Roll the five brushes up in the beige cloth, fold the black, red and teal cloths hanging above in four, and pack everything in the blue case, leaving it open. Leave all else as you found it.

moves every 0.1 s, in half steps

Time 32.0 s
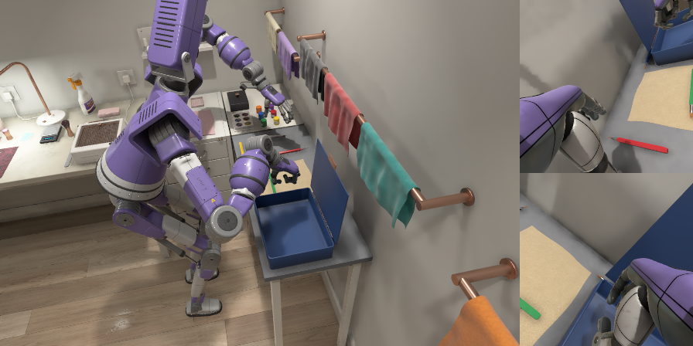C541 R509733496491600498596509525012t518528606i517565607m506544574r490540566e463702423 L506723592507600495419509558096t515512623i521394624m504394625r487393622e430638643

hold
Le491518507
Le482540515
Le477548517
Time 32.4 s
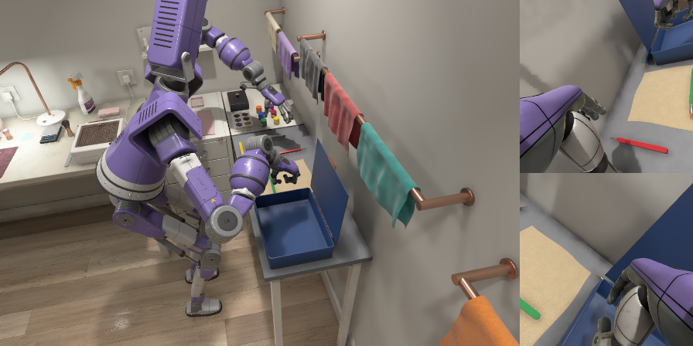C541 R509733496491600498596509525012t518528606i517565607m506544574r490540566e463702423 L506723592507600495419509558096t515512623i521394624m504394625r487393622e428642644

Le483546511
Le483544511
Le484538509
R500500500e500496500 Le487534506
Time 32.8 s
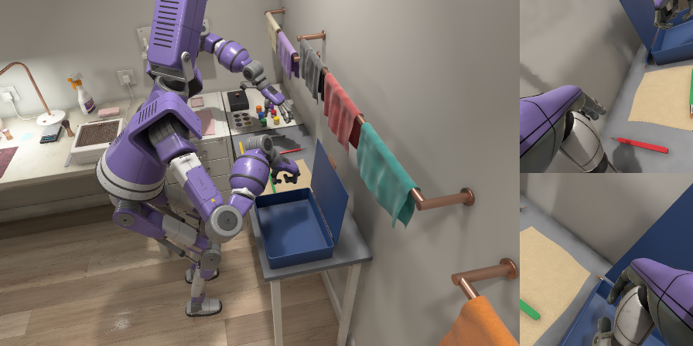C541 R509733496491600498596509525012t518528606i517565607m506544574r490540566e463702423 L506723592507600495419509558096t515512623i521394624m504394625r487393622e425651647

Re500502500 Le490534505
Le489530502
Le491528501
Le491526501
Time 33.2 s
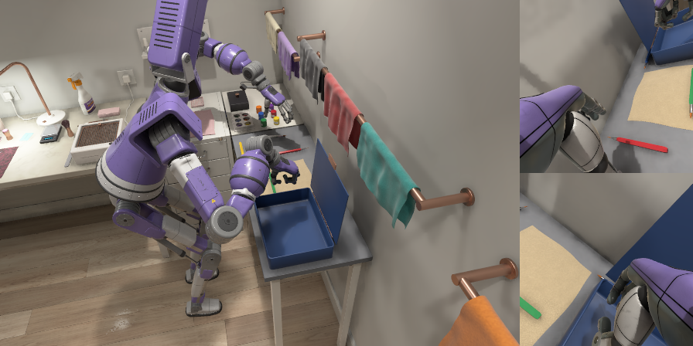C541 R509733496491600498596509525012t518528606i517565607m506544574r490540566e463702423 L506723592507600495419509558096t515512623i521394624m504394625r487393622e423657647

Le491526501
hold
hold
hold
hold
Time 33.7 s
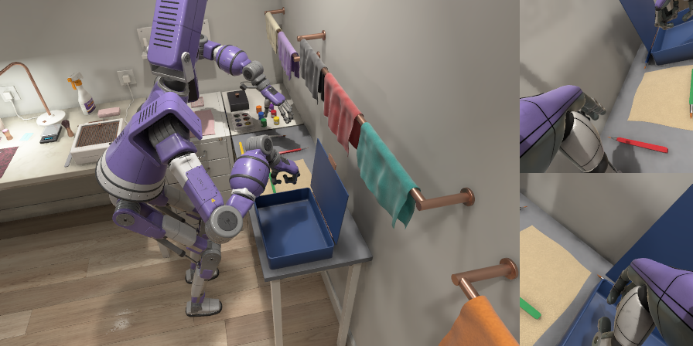C541 R509733496491600498596509525012t518528606i517565607m506544574r490540566e463702423 L506723592507600495419509558096t515512623i521394624m504394625r487393622e422660647

Lt501500500i500499500
Lt520488503i501493497m500496500r500499500
Lt550458495i502483492m500486497r499491497
Lt557429477i504469479m500466488r498484494
Lt531414458i504471478m500467485r496471483
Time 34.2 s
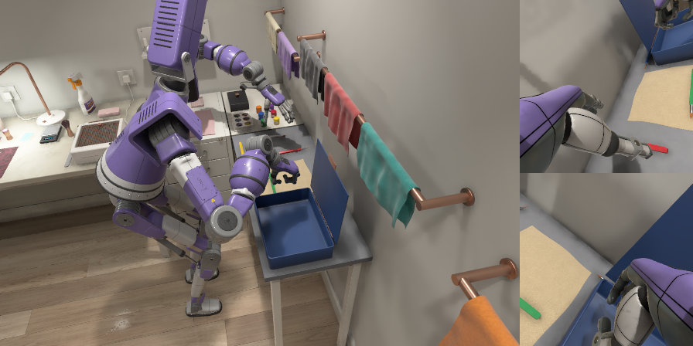C541 R509733496491600498596509525012t518528606i517565607m506544574r490540566e463702423 L506723592507600495419509558081t566472618i523377616m504375622r486384619e422660647

Lt491425457i503482484m500474483
Lm500486488r498486489
Lt483483491m501492493r499495495
Lt493498502i502500500m501509507r499500500
